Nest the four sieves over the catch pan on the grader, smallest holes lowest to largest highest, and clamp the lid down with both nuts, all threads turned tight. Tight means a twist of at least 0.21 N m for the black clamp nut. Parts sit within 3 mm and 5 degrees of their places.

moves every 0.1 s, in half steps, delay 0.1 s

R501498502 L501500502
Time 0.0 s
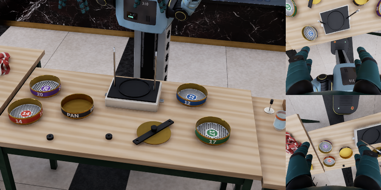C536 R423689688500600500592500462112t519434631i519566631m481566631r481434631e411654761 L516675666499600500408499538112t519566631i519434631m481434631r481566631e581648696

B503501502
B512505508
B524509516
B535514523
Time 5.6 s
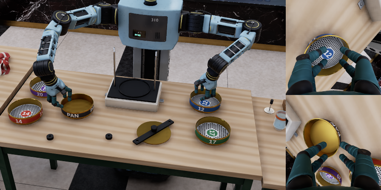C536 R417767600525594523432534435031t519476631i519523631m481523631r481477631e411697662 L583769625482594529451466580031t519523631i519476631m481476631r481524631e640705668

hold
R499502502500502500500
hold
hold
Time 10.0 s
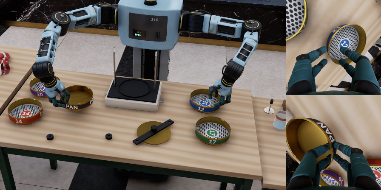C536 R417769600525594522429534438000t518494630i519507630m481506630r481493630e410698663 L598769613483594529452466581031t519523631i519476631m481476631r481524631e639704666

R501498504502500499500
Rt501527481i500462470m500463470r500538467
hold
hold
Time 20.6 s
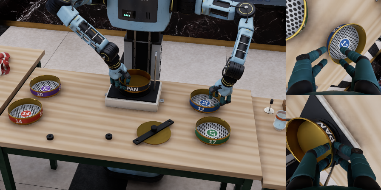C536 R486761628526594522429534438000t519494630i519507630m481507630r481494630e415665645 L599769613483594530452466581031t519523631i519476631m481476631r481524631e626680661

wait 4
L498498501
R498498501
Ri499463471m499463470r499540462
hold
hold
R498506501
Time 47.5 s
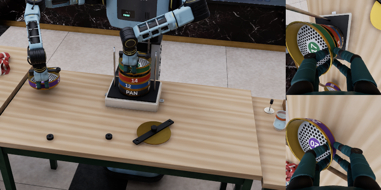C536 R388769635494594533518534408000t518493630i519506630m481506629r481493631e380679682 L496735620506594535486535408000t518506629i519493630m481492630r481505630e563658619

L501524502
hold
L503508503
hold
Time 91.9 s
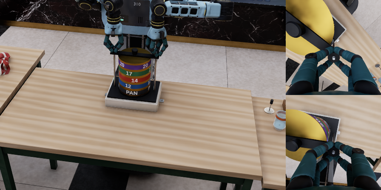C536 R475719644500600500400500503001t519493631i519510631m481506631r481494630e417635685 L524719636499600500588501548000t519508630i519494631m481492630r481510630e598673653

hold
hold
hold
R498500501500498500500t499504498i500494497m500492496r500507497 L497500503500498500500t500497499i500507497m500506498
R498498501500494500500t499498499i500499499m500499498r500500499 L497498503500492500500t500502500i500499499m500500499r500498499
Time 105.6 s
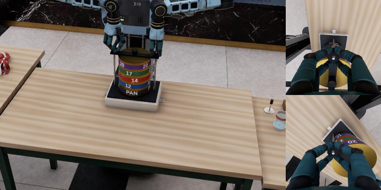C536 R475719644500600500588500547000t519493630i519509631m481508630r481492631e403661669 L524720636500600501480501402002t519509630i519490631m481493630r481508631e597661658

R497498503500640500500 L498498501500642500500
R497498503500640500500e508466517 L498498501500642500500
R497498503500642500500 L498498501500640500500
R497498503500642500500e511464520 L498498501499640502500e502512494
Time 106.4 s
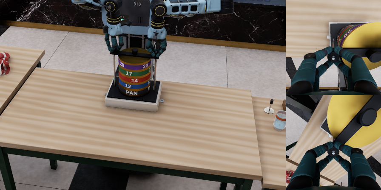C536 R475719644500600501551501414000t519493630i519509631m481509630r481493631e406650674 L524720636500600500401500516001t519508630i519490632m481493630r481508630e598666655

R497498503500640500500 L495498503500642500500e500512494
R497498503500640500500 L495496503500642500500
R497498503500640500500e528460527 L495498503502640501500
R497498503498640499500 L495496503502640501500
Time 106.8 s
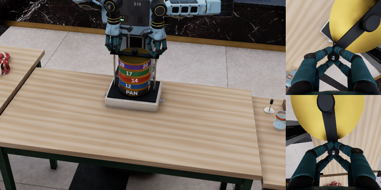C536 R475720644500600500472500404000t519493630i519509631m481509630r481493631e410644678 L525720636500600500444500583001t519508630i519491631m481493630r481508630e598669654

R497498503498640499500e522474519 L495496503502640501500e499510496
R497498503500640500500 L495496503500642500500
R497498503500640500500 L495496503500640500500
R497498503500642500500 L494496505500640500500e499508496
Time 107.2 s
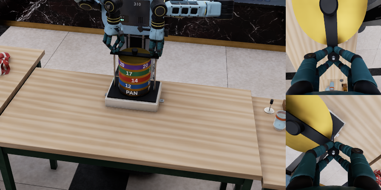C536 R475720644500600500411500454000t519493630i519509631m481508630r481493631e413638682 L525720636500600500522500598001t519508630i519491631m481493630r481509631e598671654

R497498503500636500500e545464532 L494498505500636500500
R497498503500610500500e555460539 L494496505500612500500
R497498503500580500500e562460543 L496496505500580500500
R497496503498544501500 L496496505500544500500
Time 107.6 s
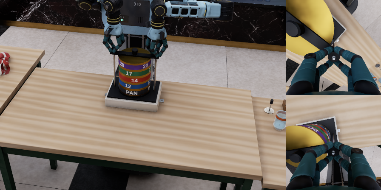C536 R475720644500600501408500539000t519493630i519509631m481508630r481493631e420633688 L524720636500600500589500545001t519508630i519492631m481494630r481509631e598673653

Ri500491496r500509496 L496496505500520500500
R497498503500506500500t499503499i500493497m500495498r500507497
Rt499504499
hold
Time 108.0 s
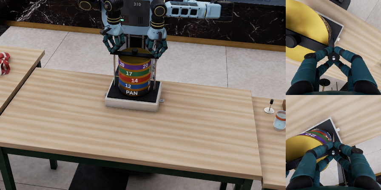C536 R475720644500600500417500556000t519493631i519509631m481508630r481493631e426629692 L524720636500600500596500527001t519508630i519491631m481494630r481509631e598673653

hold
R497498503498498499500t499503498i500494497m500496498r500506497 L497496503500498500500t499496499i500509496m500505498r500493497
R497498503498492499500t499497499i500500499m500501499r500499499 L497496503500492500500t499501500i500502498m500499499r500499499
R497498503500476500500t499492500i500506500m500507500r500493500e477514481 L497496503500476500500t499507501i500494500m500491501r500506500
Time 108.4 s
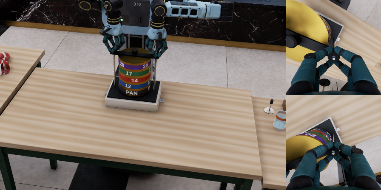C536 R475720644500600500417500556000t519493631i519509631m481508630r481492631e426629692 L524720636500600500596500527001t519509631i519491631m481494630r481509631e598673653

R497498503500454500500t499491501i500508500m500509501r500491500e458528467 L497498503498454499500t499508500i500492500m500489501r500508500
R499498502500420500500t499491501i500508500m500509501r500491500 L497498503498420499500t499508500i500491500m500489501r500508500
R499498502500390500500t500494500m500505501r500493500 L499500504500390500500t500504500i500494500m500494500r500506500
R499500502500370500500t500498500i500502500m500502500r500498500 L499500504500370500500t500501500i500498500m500498500
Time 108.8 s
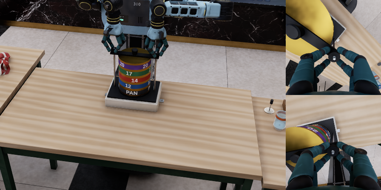C536 R475719644500600501404500528018t518483631i519517631m481517631r481483631e420632688 L524720636500600500583500555018t518517631i519484631m481483631r481517631e598673653

R498500501500364500500e458540465 L499498502500362500500r500501500e499486504
R498500501498362499500t500501500 L499498502500360500500r500499500
R497498503501360498500t500501500e467538471 L499498502500360500500
R499500504501360498500 L499498504500360500500
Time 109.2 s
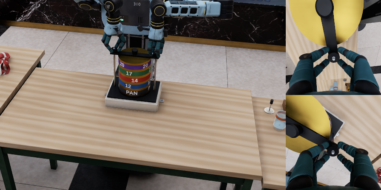C536 R475719644500600500413500452020t518482631i519518631m481518631r481482631e413639682 L524720636500600500519500598019t518518631i519483631m481482631r481518631e598671654

R499500502500360500500 L499500504500360500500e498484506
R499500502500360500500 L499498502498360499500
R499500502500360500500e480538477 L499500502498360499500
R499498502500360500500 L499498502498360499500
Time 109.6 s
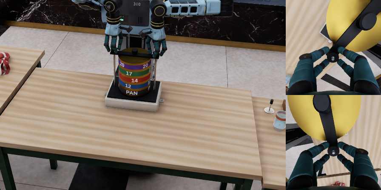C536 R475719644500600500476500403020t518482631i519518631m481518631r481482631e408646677 L524720636500600500442500581019t518518631i519483631m481482631r481518631e598669654

R499498502500360500500e485534481 L499498504500360500500e498484506
R499498502500360500500 L499498502500358500500
R499500502500360500500e487534481 L499500502500358500500
R499500502500360500500 L499500502500360500500
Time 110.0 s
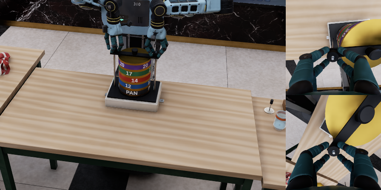C536 R475719644500600500554500416020t518482631i519518631m481518631r481482631e405652674 L524720636500600500401500513019t518518631i519483631m481482631r481518631e598666656

R499500502500360500500e490532485 L499498502498360499500
R499500504500360500500 L499498504498360499500e496482507
R499500504500360500500 L499498504498360499500
R499500504500360500500e494530486 L499500504500360500500
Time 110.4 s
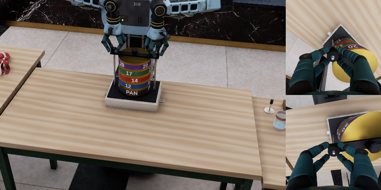C536 R475719644500600500598500482020t518482631i519518631m481518631r481482631e403658671 L524720636500600500422500437019t518518631i519483631m481482631r481518631e597664657

R499500502500360500500 L499500502500360500500
R499500502500360500500 L499500502500360500500e494480507
R499500502500360500500e497528489 L499498502500360500500
R499498502500360500500 L499498502500360500500
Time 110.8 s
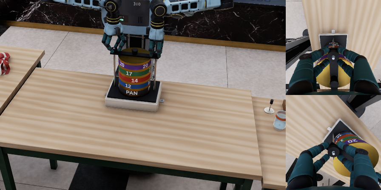C536 R475720644500600500581500559020t518482631i519518631m481518631r481482631e402663668 L524720636500600500493500400019t518518631i519483631m481482631r481518631e597661658

R499498502500360500500e498522491 L499498502500360500500
R499500502500360500500 L499500502500360500500
R499500502498360499500e499512496 L499500502500360500500e491474510
R499500502498360499500 L499498502500360500500
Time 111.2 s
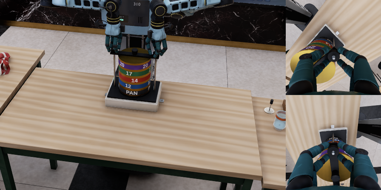C536 R475719644500600501513499599020t518482631i519518631m481518631r481482631e402667667 L524720636500600500568500426019t518518631i519483631m481482631r481518631e596658659

R499498504498366499500 L499498502498364499500
R499500504500390500500e500518494 L499498502498388499500
R499500502500420500500 L499498502500420500500
R499500502500456500500 L499500502500456500500
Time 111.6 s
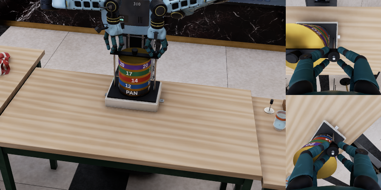C536 R475719644500600500443500582020t518482631i519518631m481518631r481482631e402670666 L524720636500600500600500491019t518518631i519483631m481482631r481518631e595654661

R499500502500480500500 L499498502500480500500
hold
hold
hold
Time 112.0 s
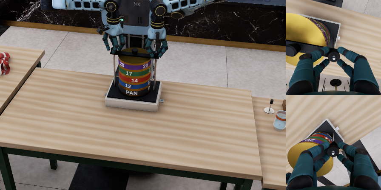C536 R475720644500600500433500574020t518482631i519518631m481518631r481482631e402671665 L524720636500600500600500504019t518518631i519483631m481482631r481518631e595653662

R499498502500502500500t500505500i500496500m500496500r500505500 L499500502500502500500t500495500i500505500m500505500r500496500
R499498502500508500500 L499500502500508500500
R499498502500524500500t500505500i500496500m500496500r500505500 L499500502500524500500i500505500m500505500r500496500
R499500504500546500500t500505500i500496500m500496500r500505500 L499498504500546500500t501500500i500505500m500505500r500496500
R499500504500580500500t500505500i500496500m500496500r500505500e500484506 L499498504500580500500t500501500i500505500m500505500r500496500e502510494
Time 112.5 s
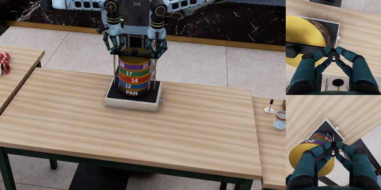C536 R475719644500600501436500577012t518487631i519515631m481514631r481486631e402671665 L524720636500600500600500500010t518514631i519487631m481486631r481514631e595654662

R499500504500610500500t500500499i500496500m500496500r500499500 L499500502500610500500i500506500m500505500r500496500
R497498503500630500500t500500499i500496500m500495500r500498500 L499500502500630500500i500501500m500505500r500496500
R497498503500638500500i500496500m500501500r500498500e502476509 L499500502500638500500m500505500r500501500
R498498501500640500500t500505499i500498499m500497498r500506498 L499500502500640500500t500498500i500506498m500502499r500497499
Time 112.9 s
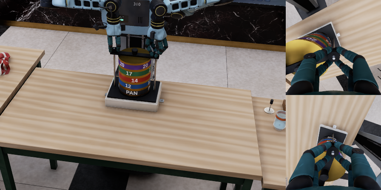C536 R475720644500600500496500600006t519488631i519510631m481510631r481487631e402668667 L524720636500600500579500439010t519515631i519489632m481492631r481511631e596656660

R498498499500640500500t500508498i500493497m500493497r500512496e505468512 L499500502500640500500t500495498i500512495m500506496r500492496e503516490
R498498501500640500500i500493496m500490496r500512496 L499498502500640500500t500493498i500514494m500508496r500490496
R499498502500640500500i500492496m500490496e507468512 L499498502500640500500i500514494m500508496
R499498504500640500500t500505498m500489495 L499498502500640500500t500495498
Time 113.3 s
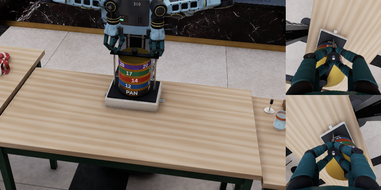C536 R475720644500600500570500572000t519492630i519508630m481510631r481491631e402663668 L524720636500600500510501401006t519512630i519490632m481494630r481508630e597659659

R499498504500640500500t500505498m500490496e507468512 L498498501500640500500r500493497
R499498504500640500500 L498498501498640499500
R497498503500642500500e508466515 L498498501500640500500
R498498501500642500500 L498498501500640500500e502512494
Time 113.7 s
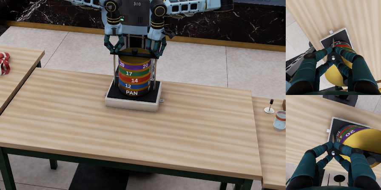C536 R475720644500600500600500499000t519492630i519508630m481510631r481491631e403658670 L524720636500600500435500424005t519511630i519490632m481494630r481508630e597663657

R498498501500640500500 L498498499500640500500
R498498501500640500500e511466518 L498498499499642502500
R497498503501640498500 L496498499499642502500
R497498503501640498500e515462521 L496498501499640502500
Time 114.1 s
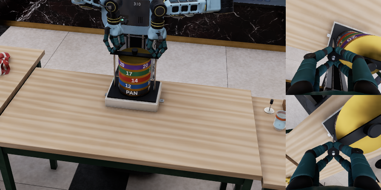C536 R475720644500600500567501426000t519493630i519508630m481510631r481491631e405653673 L524720636500600500400500496004t519511630i519490632m481494630r481508630e597665656

R498498501500640500500 L496496501500640500500
R497498503500640500500 L496496501500640500500e498510493
R497496503500640500500 L496498501500640500500
R497496503498640499500e525460528 L494496500500640500500
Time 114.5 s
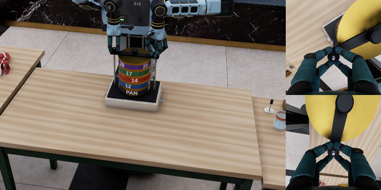C536 R475720644500600501492501400000t519493630i519508630m481510631r481491631e408647676 L525720636500600500428500570004t519511630i519491631m481494630r481508630e598668655

R497496503498640499500 L493496502500640500500
R497496503500642500500e533458531 L493496502500642500500e499510496
R497496503500642500500e523472519 L495496503500642500500
R497496503500640500500 L495496503500642500500
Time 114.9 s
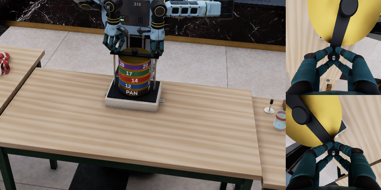C536 R475720644500600501422501437000t519493630i519508630m481510631r481492631e412640681 L525720636500600500502500600003t519511630i519491631m481495630r481508630e598670654

R497498503500640500500 L494496505500640500500
R497498503499640502500 L494496505500640500500e499510496
R496496505499636502500e543464531 L494496505500636500500
R496496505499610502500e553462539 L496496505500612500500
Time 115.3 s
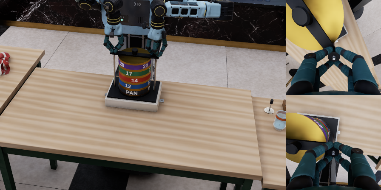C536 R475720644500600501401500514000t519493630i519508630m481510631r481491631e416636684 L524720636500600500574500567003t519511630i519492631m481495630r481508630e598672653

R496496505498578499500e560460543 L496496505500580500500
R497496503498544499500 L496496505500544500500
Lt500496499i500510496m500505498r500494498
L497496503500506500500t500497499i500509496m500504498r500495498
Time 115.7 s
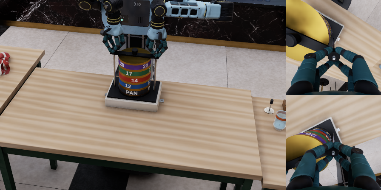C536 R475720644500600500417500555000t519493630i519507630m481509631r481491631e425629691 L524720636500600500596500528004t519511630i519492631m481495630r481508630e598673653

Li500510496m500505498r500494498
R497496503500500500500t499504499i500495498m500493497r500508497 Lt499496498i500511495m500506497r500492497
Rt499503499i500497499m500494498r500506497 Lt499496499i500510496m500505498r500493498
Rt499502499i500498499m500495498r500505498 L497496503500498500500t499497499i500508496m500503498r500495498
R499498504500496500500t499497500i500502500m500500499r500500499 L497496503500496500500t500501500i500502498m500497500r500500499
R499498504500484500500t500492500i500508501m500505500r500494500e487510488 L499498504500486500500t500504500i500494499m500490501r500507500
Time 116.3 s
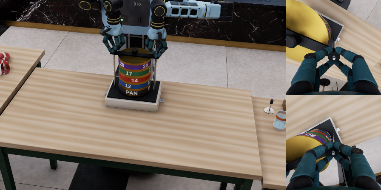C536 R475720644500600500417500556000t519492631i519508630m481510631r481491631e426629691 L524720636500600500596500527004t519512630i519491631m481495630r481508630e598673653

R499498504500466500500t500491500i500509501m500507500r500492500e466522475 L499498504500468500500t500505501i500492500m500488502r500509501
R497498503500438500500t500492500i500509501m500507500r500492500 L497498503500438500500t500505501i500492500m500487502r500509501
R497500503500404500500t500497500r500496500 L497498503500404500500t500503501m500492501r500507501
R498500501500380500500i500502500m500502500 L498500501500378500500t500501500i500498500m500497500r500502500
